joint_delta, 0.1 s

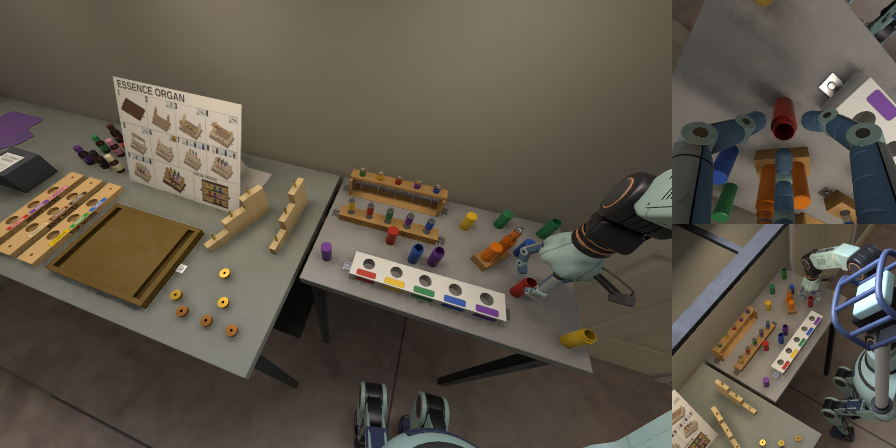R joints 26 8 118 6 45 -120, 344 -169 73, 0 0 -100, 0 100 0, 39, tips 0 -28 147, 24 14 147, -24 14 147. Torso joints 203. Base. Camera 49 222 592, 58 10 -81, 16 -99 0

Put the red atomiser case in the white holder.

R498512509502478499501i500500500m500500500 B500500500
